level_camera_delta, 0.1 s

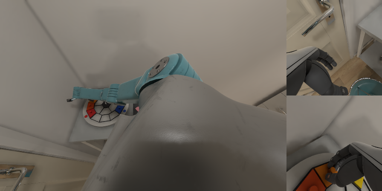R -411 627 461, 0 100 0, -20 0 98, 14, tips 15 32 124, 24 60 125, 6 62 125. L -297 500 -98, 44 88 18, 90 -44 -5, 60, tips 15 -9 124, 21 -84 125, 4 -84 125. Base. Head -73 52. Camera 672, 0 78 62, 100 0 0

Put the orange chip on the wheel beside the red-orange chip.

R501491500500500500511t500491500i500508500m500506500 L500500500500500500501t500500500i500500500m500500500 B500500500
